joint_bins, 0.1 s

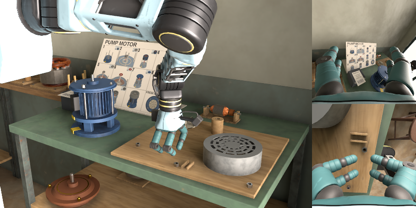R joints 86 93 -124 127 -115 60 36, 290 -361 41, -1 0 -100, -100 -9 1, 24, tips 19 -20 109, 19 20 109, -19 20 109, -19 -20 109. L joints -1 22 55 127 -81 85 -108, 412 365 404, 80 -60 -7, -55 -77 31, 112, tips 19 66 131, 19 -66 131, -19 -66 131, -19 66 131. Torso joints 772. Base. Camera -441 -784 472, 80 51 -32, 54 -84 -1

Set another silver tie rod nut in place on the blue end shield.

127 126 127 127 127 126 129 54 128 128 128 128 128 128 128 128 128 128 128 128 128 128 128 128 128 128 128 255 128 128 128 128 128 128 128 128 128 128 128 128 128 128 128 128
